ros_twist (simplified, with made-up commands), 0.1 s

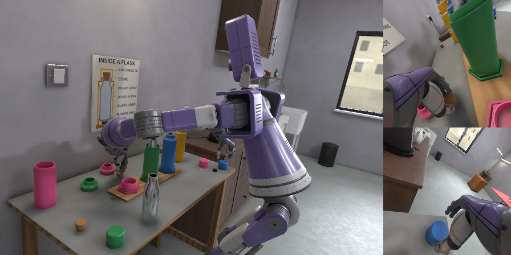R 235 -246 76, -1 0 -100, -50 -87 0, 70, tips 15 4 125, 24 89 126, 6 89 126, -10 40 66. L 549 265 44, 0 0 -100, -36 93 0, 26, tips 15 -26 124, 24 -67 126, 7 -67 125, -10 -40 61. Base. Camera -246 1052 571, 47 -85 -24, -85 -51 13

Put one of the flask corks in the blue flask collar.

right_twist: {linear: {x: 0.000, y: 0.000, z: 0.000}, angular: {x: 0.00, y: 0.00, z: 0.00}}
right_gripper: {position: 0.070}
right_thumb: {thumb_x: 0.000, thumb_y: 0.000, thumb_z: 0.000}
right_index: {index_x: 0.000, index_y: 0.000, index_z: 0.000}
right_middle: {middle_x: 0.000, middle_y: 0.000, middle_z: 0.000}
right_ring: {ring_x: 0.000, ring_y: 0.000, ring_z: 0.000}
left_twist: {linear: {x: 0.003, y: -0.003, z: 0.144}, angular: {x: 0.01, y: -0.01, z: 0.73}}
left_gripper: {position: 0.011}
left_thumb: {thumb_x: -0.001, thumb_y: -0.010, thumb_z: -0.010}
left_index: {index_x: 0.002, index_y: 0.005, index_z: -0.010}
left_middle: {middle_x: -0.008, middle_y: 0.014, middle_z: -0.009}
left_ring: {ring_x: 0.000, ring_y: -0.010, ring_z: -0.009}
cmd_vel: {linear: {x: 0.000, y: 0.000}, angular: {z: 0.00}}
